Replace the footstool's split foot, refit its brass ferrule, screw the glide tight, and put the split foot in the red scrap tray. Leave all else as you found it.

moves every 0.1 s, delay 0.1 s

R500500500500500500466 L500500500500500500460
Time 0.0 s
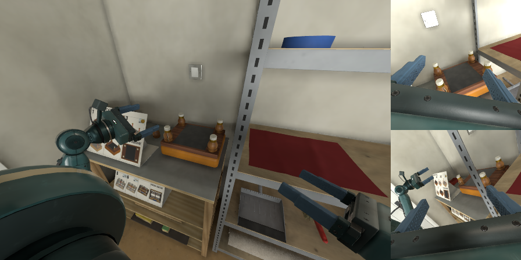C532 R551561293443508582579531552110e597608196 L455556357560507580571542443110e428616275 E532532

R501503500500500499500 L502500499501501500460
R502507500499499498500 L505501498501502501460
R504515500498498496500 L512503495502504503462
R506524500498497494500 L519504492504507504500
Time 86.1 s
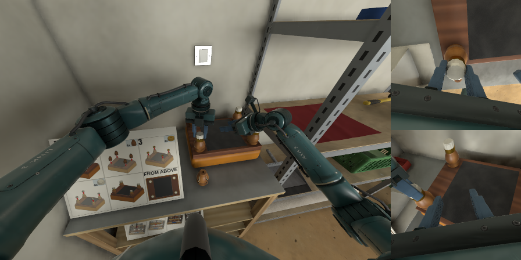C539 R532591365443558558571500571052e599592276 L505598355500600500597500474036e446549308 E500539

L500500500499512500500
hold
hold
hold
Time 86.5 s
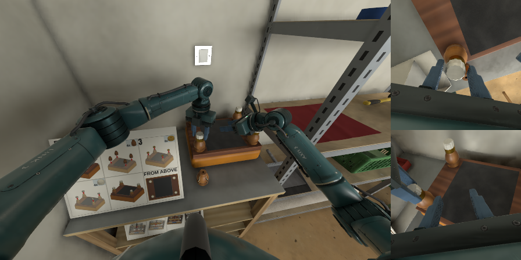C539 R532591365443558558571500570052e599592276 L505598355500600499590499456045e447549308 E500539

L500500500501476500500
L500500500501453501500
L499500500500443500500e500502500
L500500500500444500500
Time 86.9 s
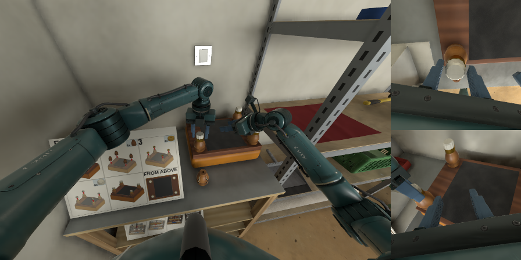C539 R532591365443558558571500571052e599592276 L505598355500600500600500498045e447550308 E500539

L500500500500443500500
L500500500500443500500
L500500500500443500500e500501500
L500500500501443501500
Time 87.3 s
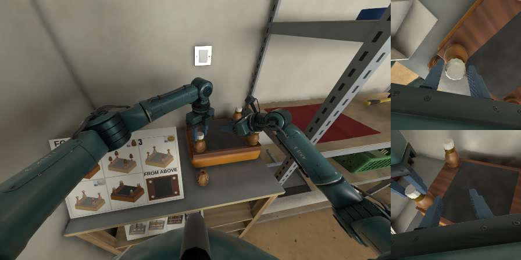C539 R532592365443558558571500570052e599592275 L504598355501600499568500573045e447551307 E500539

L500500500501443501500
L501500499500443500500
L500500500500443500500e502502500
L500500500500443500500
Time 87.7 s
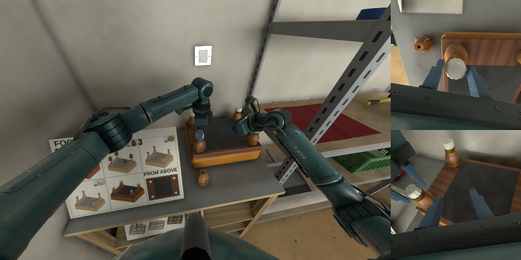C539 R532592365443558558571500571052e599592275 L505598355500600500492500600045e447552307 E500539

L500500500501443500500
L500500500501443500500
L500500500500443500500e501501500
L500500500500443500500
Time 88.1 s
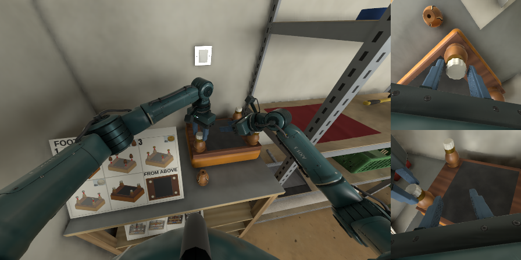C539 R532592365443558558571500571052e599592275 L505598355500600500421500561045e448554307 E500539

L500500500500443500500
L500500500501443500500
L500500500501443500500
L500500500500443500500
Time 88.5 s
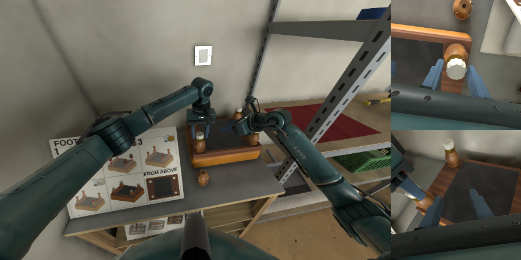C539 R532591365443558558571500571052e599592275 L504598355500600500402500482045e448555307 E500539

L500500500500443500500
L500500500500443500500e501503499
L501500500501443500500
L500499500501443500500
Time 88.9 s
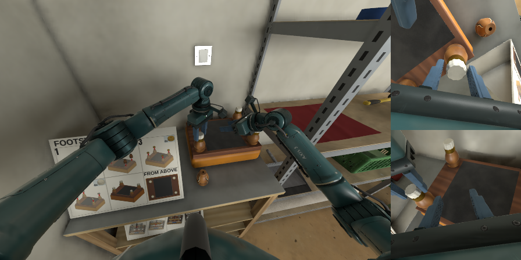C539 R532591365443558558571500571052e599592275 L504598355500600499448500415045e449557306 E500539

L500500500501443500500
L500500500500446500500
L500500500500466500500
hold
